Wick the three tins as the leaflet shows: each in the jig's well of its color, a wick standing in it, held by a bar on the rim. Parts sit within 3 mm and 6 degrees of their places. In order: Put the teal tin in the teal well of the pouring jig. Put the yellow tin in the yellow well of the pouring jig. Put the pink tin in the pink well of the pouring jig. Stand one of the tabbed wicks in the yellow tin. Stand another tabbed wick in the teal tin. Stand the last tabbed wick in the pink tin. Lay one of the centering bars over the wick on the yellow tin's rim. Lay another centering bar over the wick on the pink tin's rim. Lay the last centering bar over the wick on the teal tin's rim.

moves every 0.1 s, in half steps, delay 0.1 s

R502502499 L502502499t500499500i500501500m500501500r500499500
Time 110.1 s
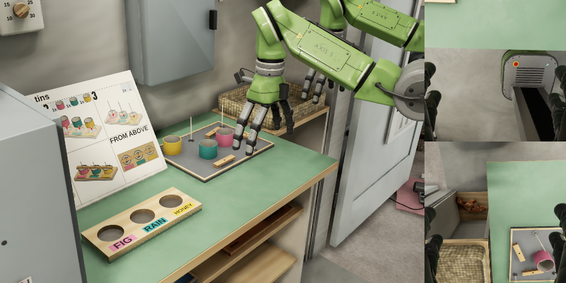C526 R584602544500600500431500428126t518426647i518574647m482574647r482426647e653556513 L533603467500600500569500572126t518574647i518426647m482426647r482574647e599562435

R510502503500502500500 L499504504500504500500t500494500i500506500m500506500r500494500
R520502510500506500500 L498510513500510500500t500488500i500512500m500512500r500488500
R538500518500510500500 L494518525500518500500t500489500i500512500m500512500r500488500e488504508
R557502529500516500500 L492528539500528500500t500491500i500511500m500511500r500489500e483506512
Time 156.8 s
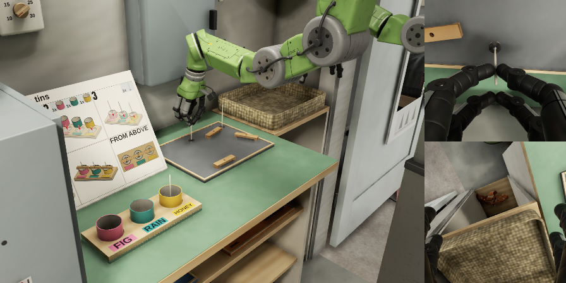C526 R589602584500600500409500458126t518426647i518574647m482574647r482426647e641556529 L484634564484598514434500425000t518508646i518492646m482494646r482508647e542570496

L500462491
L496440472
L491432450
L485448424
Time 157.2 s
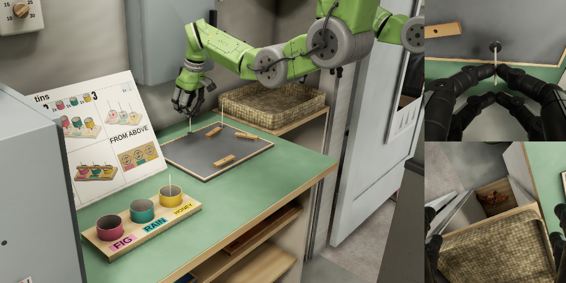C526 R589603584500600500409500458126t518426647i518574647m482574647r482426647e641556529 L483624560484598514434500425000t518508646i518492647m482494646r482508647e543569494

L481472401
L477490389
L476498387
L477504389
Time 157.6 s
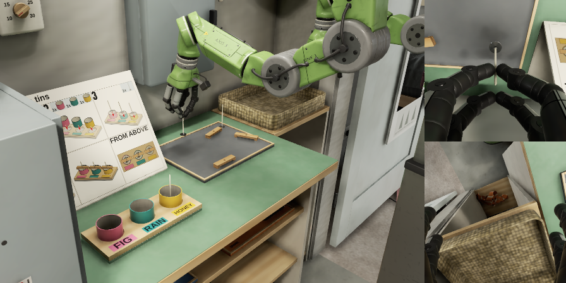C526 R589602584500600500409500458126t518426647i518574647m482574647r482426647e641556529 L478618539484598515434500425000t518508646i518492647m482494646r482508647e546570483

L477504389
L477502389
L477502389
L477502389
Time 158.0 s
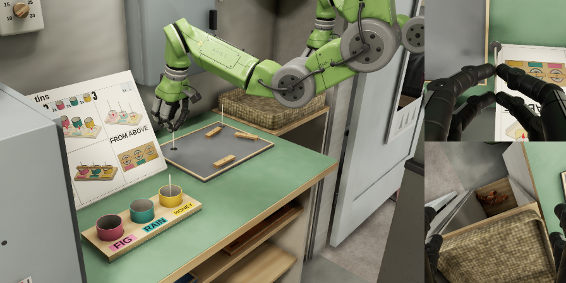C526 R589602584500600500409500458126t518426647i518574647m482574647r482426647e641556529 L473618515484598515434500425000t518508646i518492647m482494646r482508647e550572473

L477502389
L478504391
L477504389
L478502391
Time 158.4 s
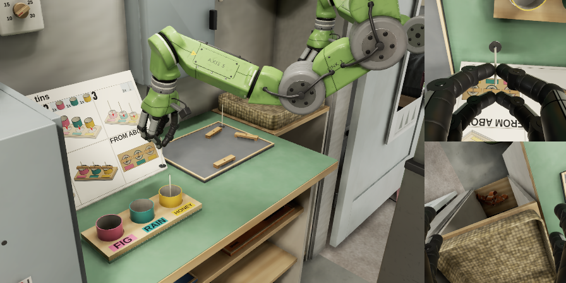C526 R589602584500600500409500458126t518426647i518574647m482574647r482426647e641556529 L468619491484598515434500425000t518508646i518492647m482494646r482508647e552573467

L478502391
L478506391
L478512395
L482532418
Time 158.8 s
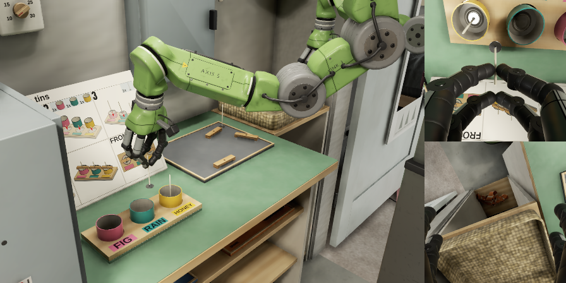C526 R589602584500600500409500458126t518426647i518574647m482574647r482426647e641556529 L463619468484598515434501425000t518508646i518492647m482494646r482508647e549573462

L488550445
L496552472
L500542491
L501524502
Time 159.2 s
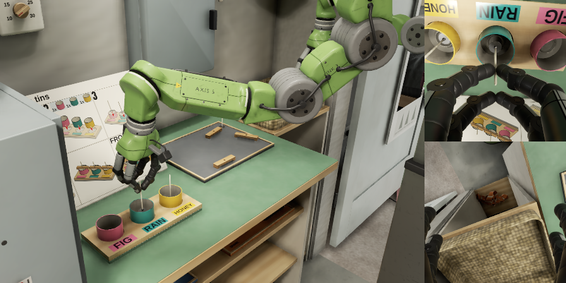C526 R589602584500600500409500458126t518426647i518574647m482574647r482426647e641556529 L460629457484598515434501425000t518508646i518492647m482494646r482508647e546575459

L501508502
L501500502500500500500
hold
L500502500
hold
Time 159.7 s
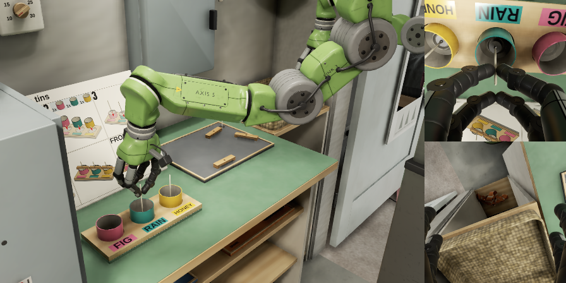C526 R589602584500600500409500458126t518426647i518574647m482574647r482426647e641556529 L460630458484598514434500425000t518508646i518492647m482494646r482508647e546575459

L500508500
L498514501499502503500
L498516501
L503514501i500501499m500501499r500499499
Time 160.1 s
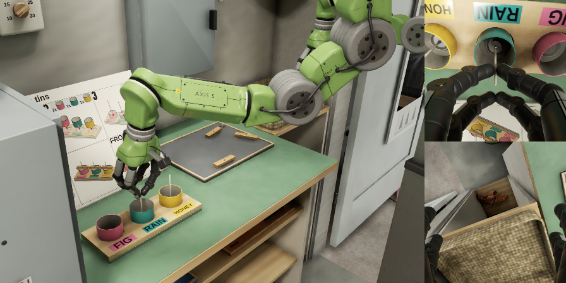C526 R589602584500600500409500458126t518426647i518574647m482574647r482426647e641556529 L460632458484598514433500425000t518508646i518492647m482494646r482508647e546576459

L503508501t500499500i500501500m500501500r500499500
Lt500501500i500499500m500499500r500501500
Lt500502500i500499500m500499500r500502500
Lt500503500i500498500m500498500r500502500
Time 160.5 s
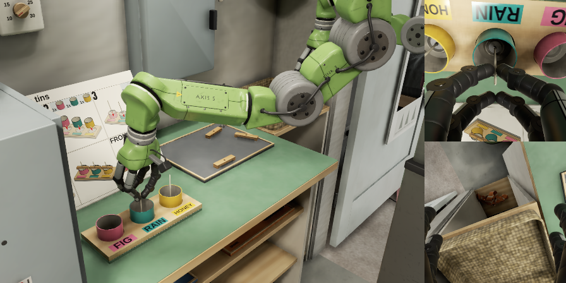C526 R589602584500600500409500458126t518426647i518574647m482574647r482426647e641556529 L460634458483598514433499426001t518508647i518491647m482493647r482508647e546576459

Lt500503500i500497500m500497500r500503500
Lt500506500i500493500m500492500r500507500
Li500495500m500492500r500506500
hold
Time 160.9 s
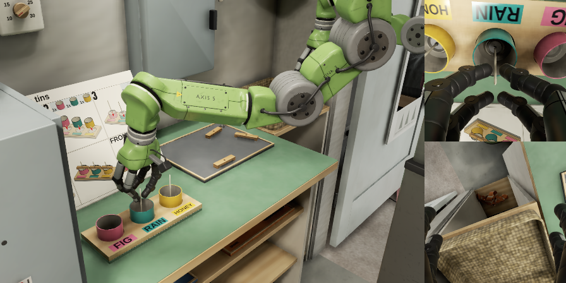C526 R589602584500600500409500458126t518426647i518574647m482574647r482426647e641556529 L460634458483598514433499426008t518512647i518488647m482490646r482512647e546576459

hold
Li500499500
hold
hold
L502484499t500502500i500498500m500498500r500502500
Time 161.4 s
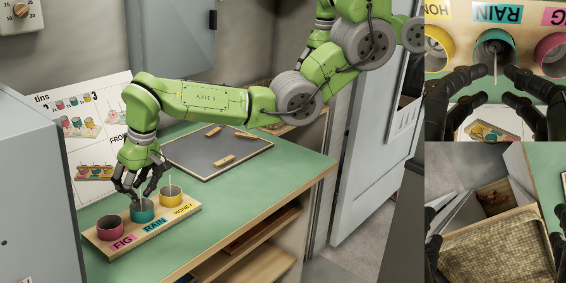C526 R589602584500600500409500458126t518426647i518574647m482574647r482426647e641556529 L460634458483598514433499425016t518516647i518484647m482484647r482516647e546576459

L501464502
L506442515t500502500
L515432535
L527450561
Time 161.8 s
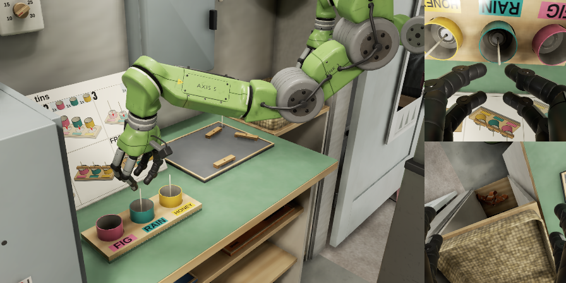C526 R589602584500600500409500458126t518426647i518574647m482574647r482426647e641556529 L461624460483598514433499425019t518518647i518482647m482482647r482518647e547575460

L535474583503500501500
L538492596
L540502599
L541506598503500501500
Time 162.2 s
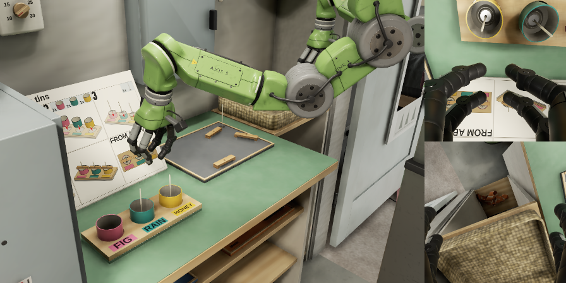C526 R589602584500600500409500458126t518426647i518574647m482574647r482426647e641556529 L468618478482597514434499425020t518518647i518482647m482482647r482518647e553573463

L540504597
L539502598
L540504599504502500500
L541504598505502502500
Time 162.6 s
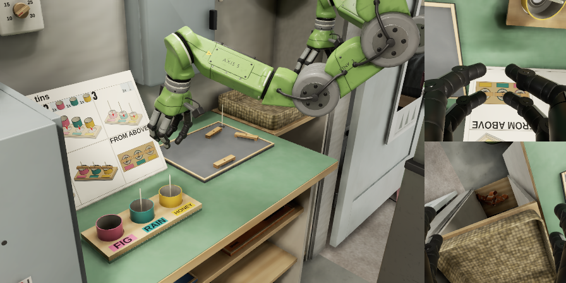C526 R589602584500600500409500458126t518426647i518574647m482574647r482426647e641556529 L476619500481597515434499425020t518518647i518482647m482482647r482518647e559574466

L539504598
L538504596503500501500
L539504598503500501500
L541504598
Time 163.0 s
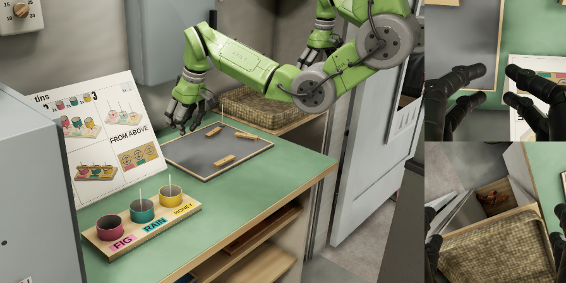C526 R589602584500600500409500458126t518426647i518574647m482574647r482426647e641556529 L485619521480597516433499425020t518518647i518482647m482482647r482518647e560574468

L541502598503500501500
L539502595504500503500
L538504596
L539504598504502500500
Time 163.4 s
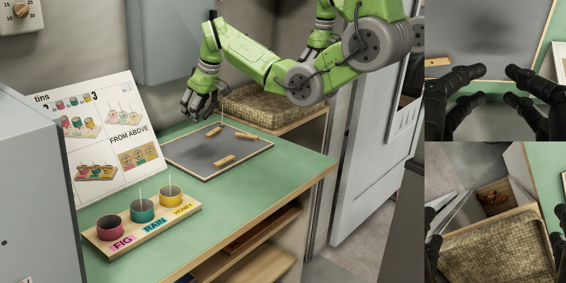C526 R589602584500600500409500458126t518426647i518574647m482574647r482426647e641556529 L493620542479596517434499425020t518518647i518482647m482482647r482518647e558573474

L539502598
L540502597503500501500
L540502597504500503500
L539502595
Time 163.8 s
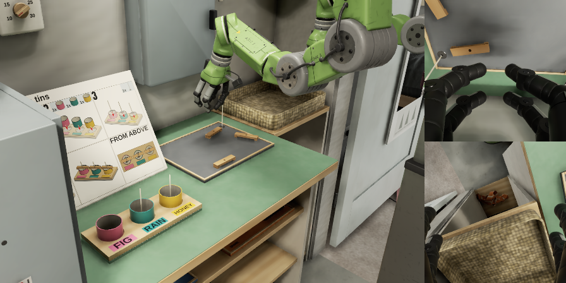C526 R589602584500600500409500458126t518426647i518574647m482574647r482426647e641556529 L502620564478596519433499425020t518518647i518482647m482482647r482518647e555571485

L538502593
L536502590503500501500
L532504581
L523512554
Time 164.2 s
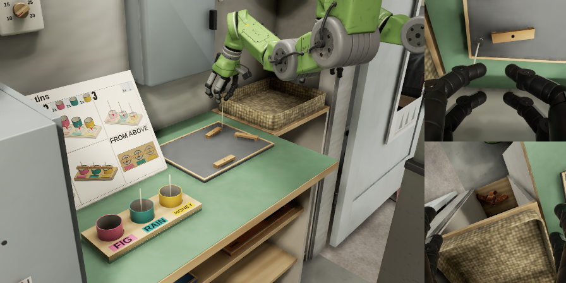C526 R589602584500600500409500458126t518426647i518574647m482574647r482426647e641556529 L510621584477595519434499425020t518518647i518482647m482482647r482518647e554567499

L513518527503502501500
L504514507
hold
hold
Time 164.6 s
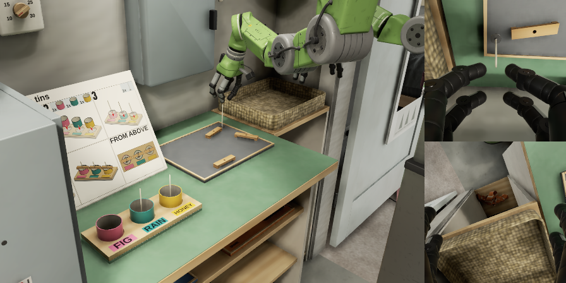C526 R589602584500600500409500458126t518426647i518574647m482574647r482426647e641556529 L512623590477595520433500426020t518518647i518482647m482482647r482518647e554565505

hold
L498514501
L496528505t500498500i500502500m500502500r500498500
L492536507i500503499m500503499r500497499
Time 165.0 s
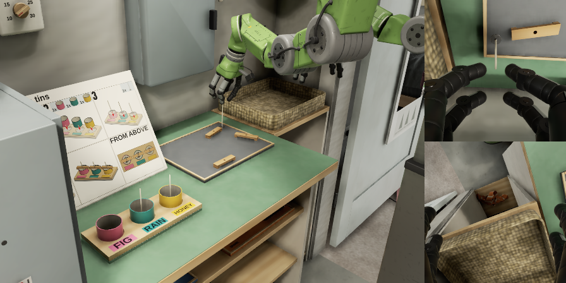C526 R589602584500600500409500458126t518426647i518574647m482574647r482426647e641556529 L512625590477595521433500426020t518518647i518482647m482482647r482518647e553565505

L491538505i500502500m500502500r500498500
L493534504t500498499i500503499m500502499r500497499
L495526503503498501500t500499500i500500501m500500501r500500501
L498514501
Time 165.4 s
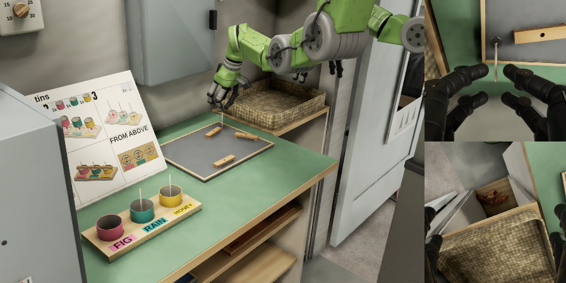C526 R589602584500600500409500458126t518426647i518574647m482574647r482426647e641556529 L510633592477595520433500426014t518515646i518485646m482485646r482515646e552566507

Li500499500
L500500500
Lt500498500i500504499m500504499r500496499
Lt500495500i500505500m500506499r500494499
hold
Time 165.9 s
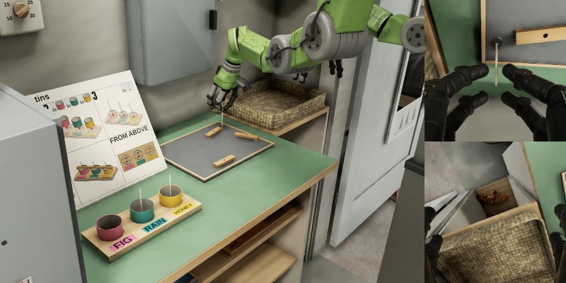C526 R589602584500600500409500458126t518426647i518574647m482574647r482426647e641556529 L510634592477595521434501425012t518514646i518486646m482486647r482514647e552566508

Lt500495500i500504500m500505500r500495500
Lt500495500i500505500m500504500r500496500
Lt500495500i500505500m500504500r500496500
Lt500496500i500505500m500505500r500495500
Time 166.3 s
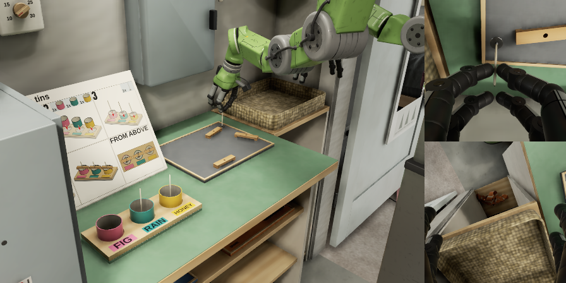C526 R589602584500600500409500458126t518426647i518574647m482574647r482426647e641556529 L510634592477595521434501425001t518508647i518491647m482492646r482508646e552566508

Lt500498499i500503499m500502499r500498499
hold
hold
hold
L501482497
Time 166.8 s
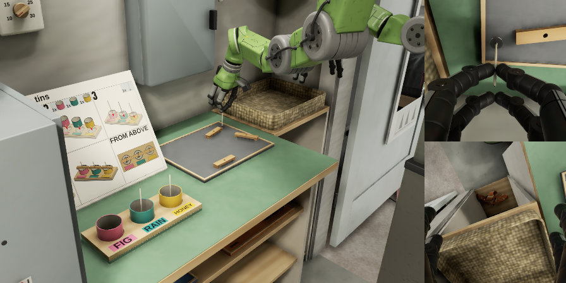C526 R589602584500600500409500458126t518426647i518574647m482574647r482426647e641556529 L510634592477595521434501425000t518507647i518492647m482493646r482507646e552566507

L498462492
L491442475
L484434454
L473446431
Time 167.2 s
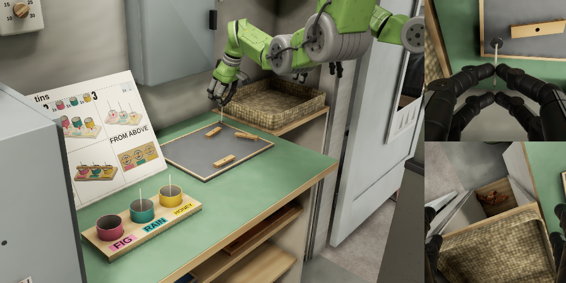C526 R589603584500600500409500458126t518426647i518574647m482574647r482426647e641556529 L509626590477595521434501425000t518507647i518492647m482493646r482507646e552565505

L464470410
L459490402
L458500400
L459504397
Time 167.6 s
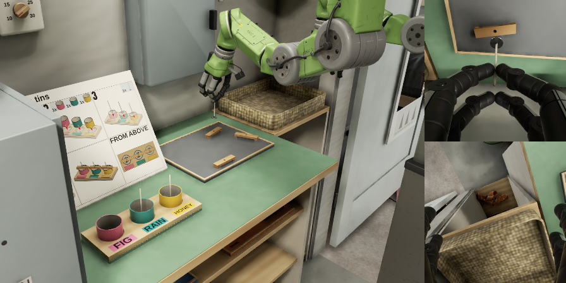C526 R589602584500600500409500458126t518426647i518574647m482574647r482426647e641556529 L501618573477595522433501425000t518507647i518492647m482493646r482507646e553568492

L459504397
L459502397
L460502399
L458504400
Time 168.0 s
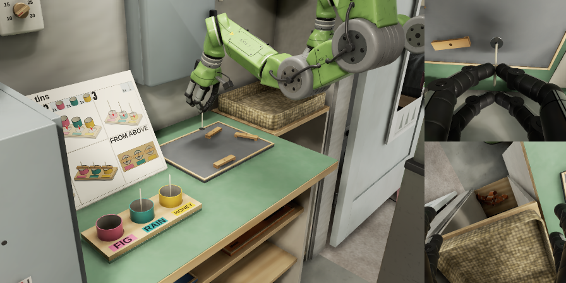C526 R589602584500600500409500458126t518426647i518574647m482574647r482426647e641556529 L492618551477595522433501425000t518507647i518492647m482493646r482507646e556571479

L458504400
L458502400
L460502399
L460504399
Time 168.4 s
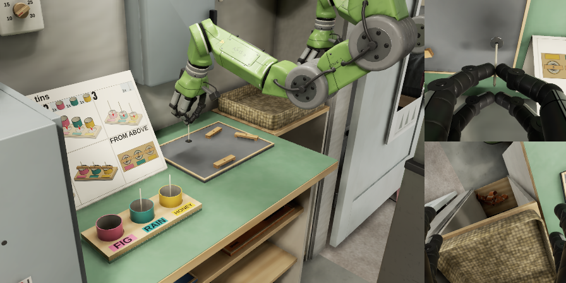C526 R589602584500600500409500458126t518426647i518574647m482574647r482426647e641556529 L483618529477595522433501425000t518507647i518492647m482493646r482507646e558572471

L458504400
L458502400
L460502399
L460502399
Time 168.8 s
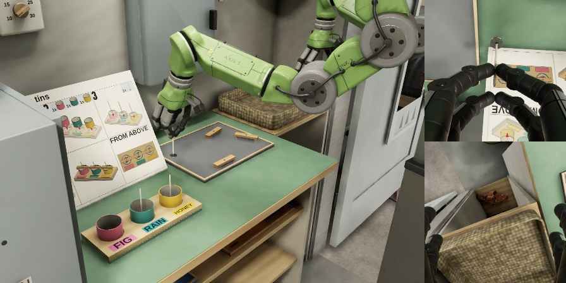C526 R589602584500600500409500458126t518426647i518574647m482574647r482426647e641556529 L473618507477595522433501425000t518507647i518492647m482493646r482507646e559573467

L458502400
L458502400
L460502399
L458502400
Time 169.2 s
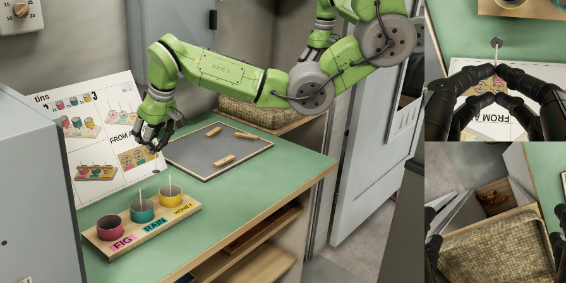C526 R589602584500600500409500458126t518426647i518574647m482574647r482426647e641556529 L464619485477595522433501425000t518507647i518492647m482493646r482507646e554572464

L459502402
L459502402
L458502400
L460506401
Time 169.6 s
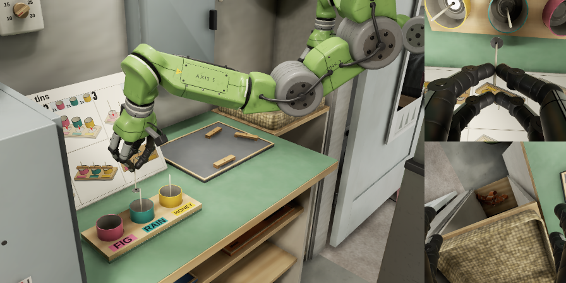C526 R589602584500600500409500458126t518426647i518574647m482574647r482426647e641556529 L455619464477595522433501425000t518507647i518492647m482493646r482507646e545571459

L462512407
L471532427
L481550453
L493550479
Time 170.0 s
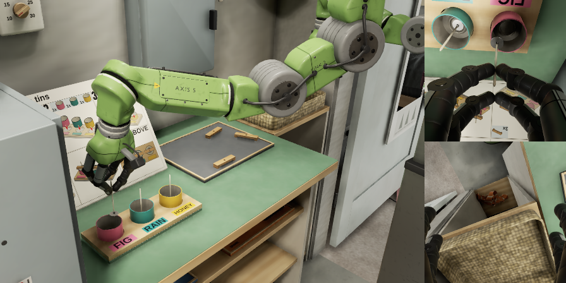C526 R589602584500600500409500458126t518426647i518574647m482574647r482426647e641556529 L447622444477595522433501425000t518507647i518492647m482493646r482507646e535569452

L497540495
L501522502498500501500
hold
hold
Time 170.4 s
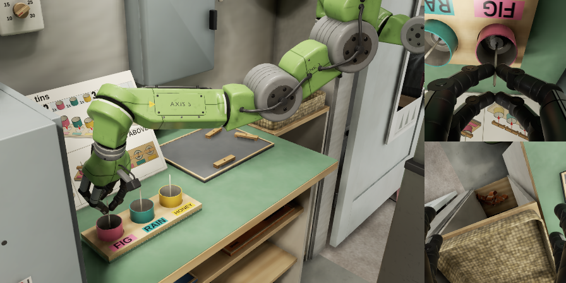C526 R589602584500600500409500458126t518426647i518574647m482574647r482426647e641556529 L445631441477595522433501426000t518507647i518492647m482493646r482507646e533570451

L500502500
L500504500
L501508502
L499510503
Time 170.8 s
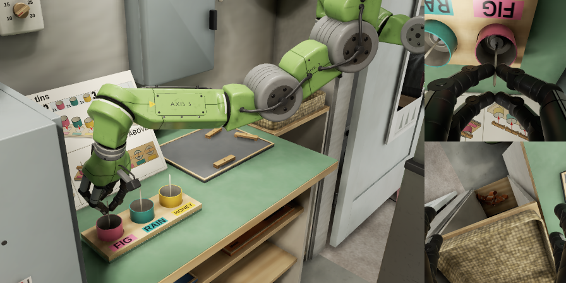C526 R589602584500600500409500458126t518426647i518574647m482574647r482426647e641556529 L445631441477595521433501425000t518507647i518492647m482493646r482507646e533570451

L499512503502500499500
L501510502t500499500i500502499m500501500
L500506500i500501500m500501500r500499500
Lt500501500i500499500m500499500r500501500
